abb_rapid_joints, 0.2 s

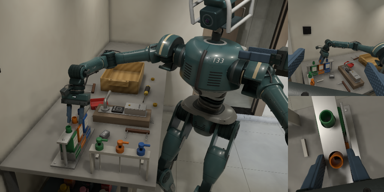R joints 60 61 -53 88 -102 79 -8, 546 -362 143, 30 18 -94, 50 -87 0, 39. L joints 66 40 2 95 -54 91 -27, 398 226 554, 5 -100 -7, -99 -4 -14, 110. Torso joints 393. Base. Camera 1091 368 748, -72 -50 -47, -59 80 6
T_ROB_R: MoveAbsJ [59.8,60.6,-53.2,88.2,-101.7,78.7,-8.3], vmax, fine, tool0;
T_ROB_R: g_MoveTo 39.5;
T_ROB_L: MoveAbsJ [66.0,40.2,1.5,94.7,-53.6,91.1,-27.3], vmax, fine, tool0;
T_ROB_L: g_MoveTo 110.0;
Set_torso [393.2];
Set_base [0.0,0.0,0.0];

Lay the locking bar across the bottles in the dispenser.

T_ROB_R: g_MoveTo 54.5;
Set_base [0.0,0.1,0.0];
